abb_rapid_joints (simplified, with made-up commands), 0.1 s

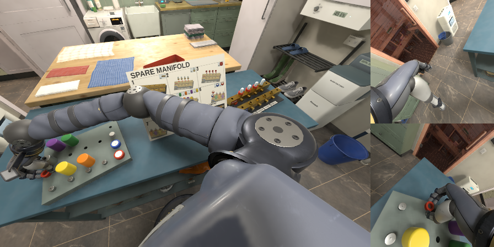R joints 81 -9 -91 56 81 -49 3, 570 218 42, 0 0 -100, 45 89 0, 23, tips 15 27 124, 24 66 125, 6 65 125, -10 41 66, -21 39 60. L joints 58 134 -55 123 97 -54 30, 297 558 239, 0 0 -100, -88 -48 0, 96, tips 15 12 123, 21 -106 124, 4 -106 125, -13 -107 122, -28 -104 102. Torso joints 674. Base. Head -45 52. Camera 103 -53 518, 43 -43 -79, -71 -70 0
T_ROB_R: MoveAbsJ [81.1,-9.0,-90.9,55.8,81.0,-48.5,2.7], v10, fine, tool0;
T_ROB_R: g_MoveTo 23.4;
T_ROB_R: Set_thumb [15.0,27.3,124.4];
T_ROB_R: Set_index [23.7,66.1,125.4];
T_ROB_R: Set_middle [6.2,65.3,125.1];
T_ROB_R: Set_ring [-9.6,40.5,65.9];
T_ROB_R: Set_little [-20.8,38.9,59.6];
T_ROB_L: MoveAbsJ [58.0,134.2,-54.5,122.6,96.7,-53.9,29.7], v10, fine, tool0;
T_ROB_L: g_MoveTo 96.0;
T_ROB_L: Set_thumb [15.1,12.0,123.1];
T_ROB_L: Set_index [21.1,-105.7,124.2];
T_ROB_L: Set_middle [4.0,-106.2,125.3];
T_ROB_L: Set_ring [-12.5,-106.9,121.5];
T_ROB_L: Set_little [-28.1,-104.4,102.2];
Set_torso [673.8];
Set_base [0.0,0.0,0.0];
Set_head [-45.3,52.5];

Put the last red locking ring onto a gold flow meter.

T_ROB_R: g_MoveTo 7.4;
T_ROB_R: Set_thumb [16.0,33.3,122.4];
T_ROB_R: Set_index [23.4,63.8,125.2];
T_ROB_R: Set_middle [6.2,64.2,124.1];
T_ROB_R: Set_ring [-9.6,39.7,65.2];
T_ROB_R: Set_little [-21.2,38.9,59.0];
